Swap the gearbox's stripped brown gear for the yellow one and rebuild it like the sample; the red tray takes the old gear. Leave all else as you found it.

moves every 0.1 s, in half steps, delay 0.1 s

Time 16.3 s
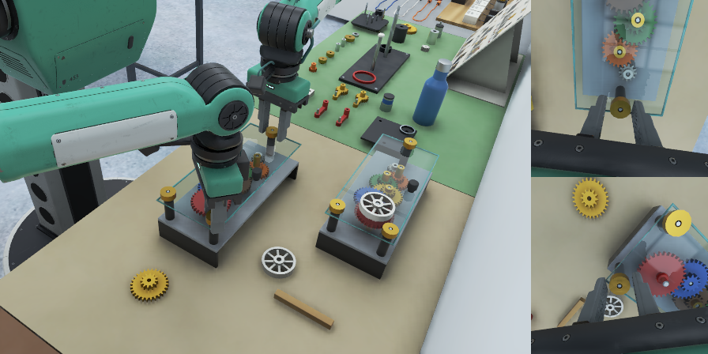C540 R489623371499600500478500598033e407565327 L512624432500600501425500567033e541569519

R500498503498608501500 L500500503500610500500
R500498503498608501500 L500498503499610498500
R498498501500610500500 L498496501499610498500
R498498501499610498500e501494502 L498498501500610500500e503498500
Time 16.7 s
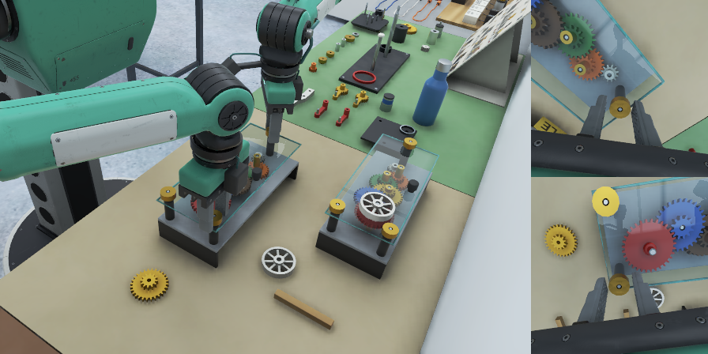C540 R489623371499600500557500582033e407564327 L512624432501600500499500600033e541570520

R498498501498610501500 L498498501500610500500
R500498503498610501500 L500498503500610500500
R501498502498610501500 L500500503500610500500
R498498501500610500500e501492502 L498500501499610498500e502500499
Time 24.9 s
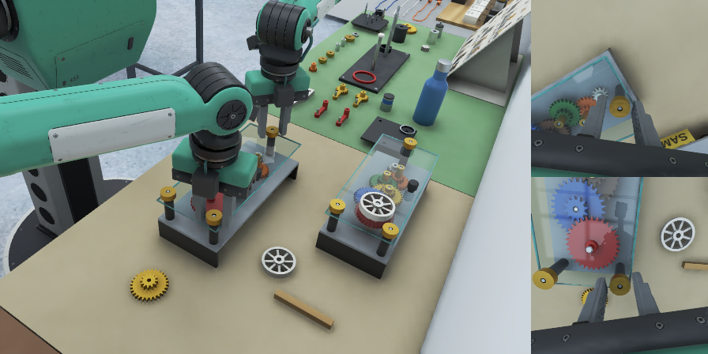C540 R489623371500600500588500452033e407562327 L512624432500600499599500513033e541571520

R498498501500540500500 L500498503500542500500
R500498503500510500500
hold
R498498501500500500467 L498500501500498500467
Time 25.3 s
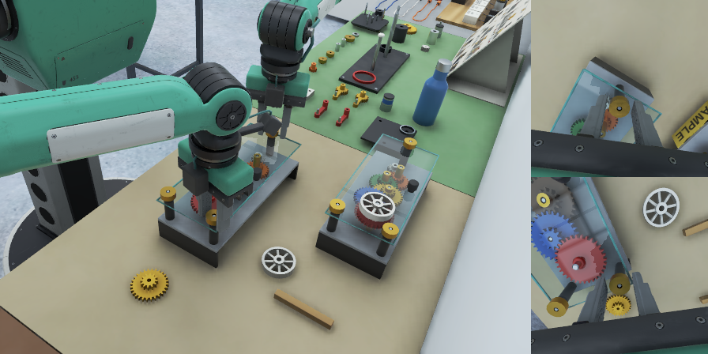C540 R489623371500600501570500429033e407562327 L512624432499600499599500484033e541570520

hold
L498498501
hold
R498498501500474500500 L498498501500476500500
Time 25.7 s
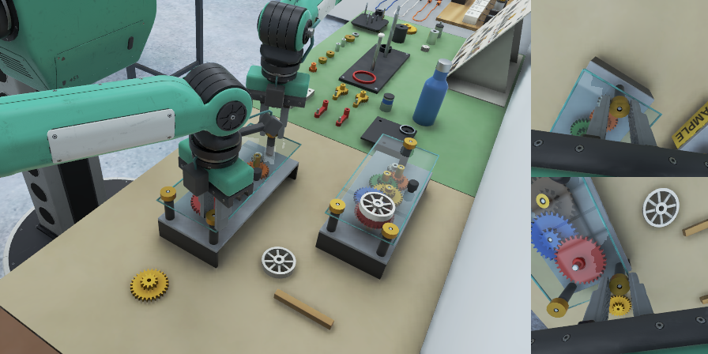C540 R489623371500600501570500429024e407562327 L512624432499600499599501484024e541570520

R498498501500430500500e503500500 L498498501500432500500
R498498501500400500500 L498498501500400500500
R498498501500392500500 L498498501500390500500e500496500
R498498501502390499500 L498498501500390500500
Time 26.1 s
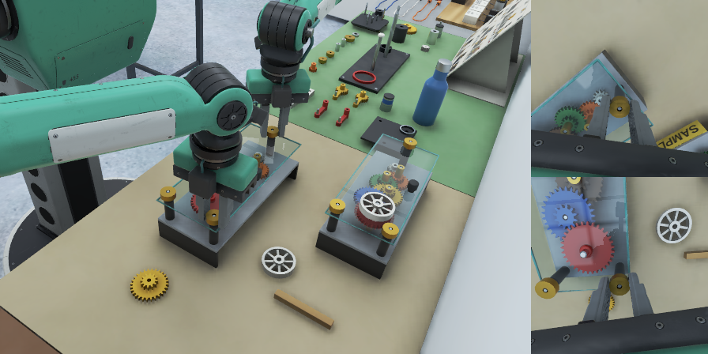C540 R489623371500600501597500477024e407563327 L512624432500600499593500538024e541570520

R498498501502390499500e503504500 L498498501500390500500
R498498501500390500500 L498498501500390500500
R498498501500390500500 L498498501498390501500
R498498501502390499500e504506502 L498498501498390501500e500498497
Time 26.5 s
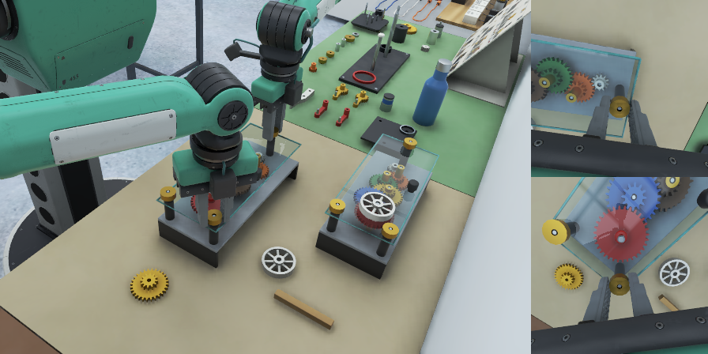C540 R489623371499600500583501556024e407564327 L512624432501600500534500594024e541570520

R498498501502390499500 L498498501498390501500
R498498501502390499500 L497498500500390500500
R498498501502390499500e503504500 L497498500500390500500
R498498501502390499500 L497498500498390501500
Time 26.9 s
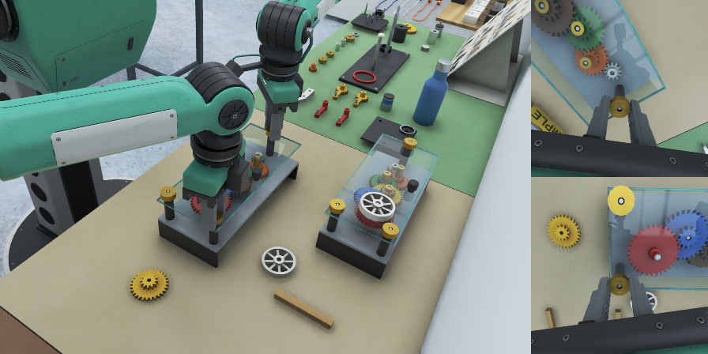C540 R489623371499600500514501599024e408564327 L512624432501600501453500588024e541569519

R498498501502390499500 L497498500497390500500e500498500
R500498503502390499500 L497498500497390500500
R500498503503390500500e503504500 L497498500498390501500
R500498503503390500500 L499498498498390501500
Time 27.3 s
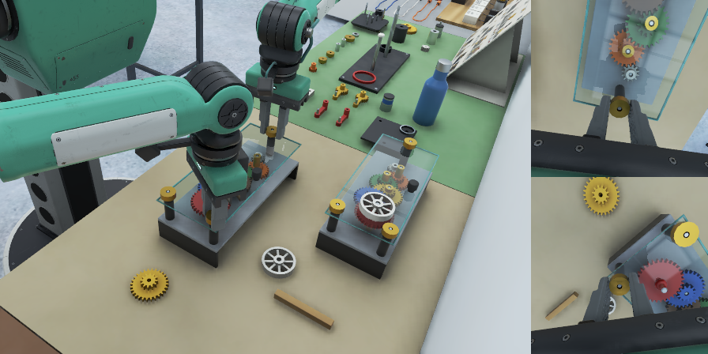C540 R489623371500600499445501583024e407565327 L512624432500600501406500535024e541569519

R500498503503390500500 L499498498498390501500e500498500
R498498501503390500500 L499498498498390501500
R498498501503390500500e500498500 L499498498500390500500
R498498501500390500500 L499498498499390498500
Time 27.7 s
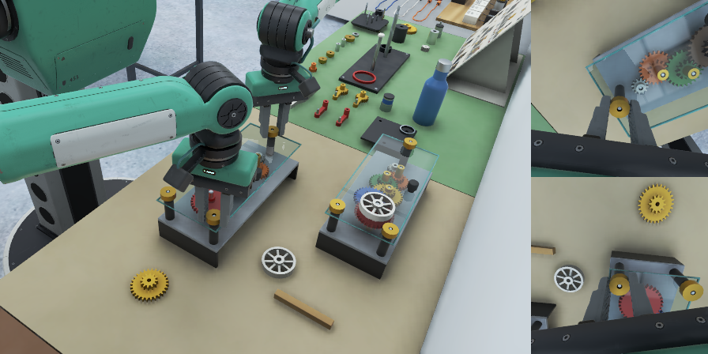C540 R489623371500600499400500505024e407566327 L512624432500600501416500445024e541568519

R498498501500390500500 L500498500497390500500e501498504
R500498503500390500500 L500498500497390500500
R500498503500390500500 L500498500498390501500
R498498501502390499500 L500498500498390501500e499498498
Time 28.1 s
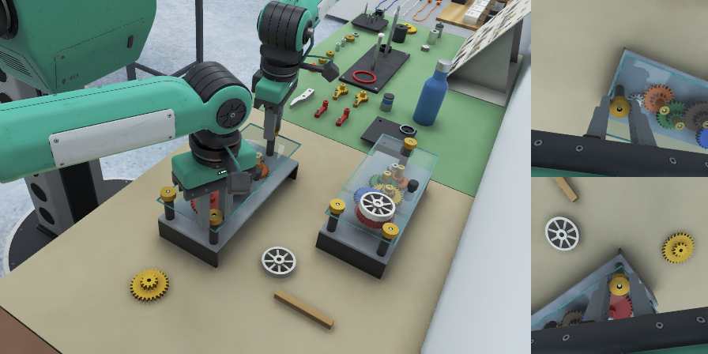C540 R489623371500600499422500437024e407565327 L512624432499600501474501403024e541568520

R498498501503390500500 L500498500499390498500
R498498501500390500500e504500502 L500498500499390498500
R498498501500390500500 L500498500497390500500
R498498501500414500500 L500498500497414500500e500498500
